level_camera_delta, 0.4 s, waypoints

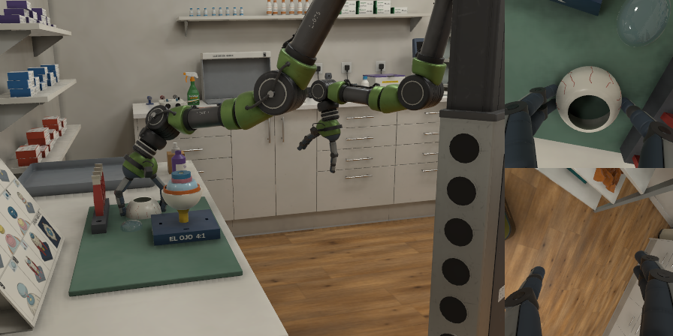R 217 389 1767, -30 91 30, -64 -42 64, 126, tips 0 -75 146, 12 74 147, -12 74 147. L -303 420 1328, 0 100 0, -92 0 -39, 87, tips 0 53 145, 12 -51 147, -12 -51 147. Base. Camera 448, -1 23 97, 100 2 0

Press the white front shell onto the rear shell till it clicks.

R500500500i500500500m500500500 L506454492500496500485t500488500i500510500m500511500 B500500500
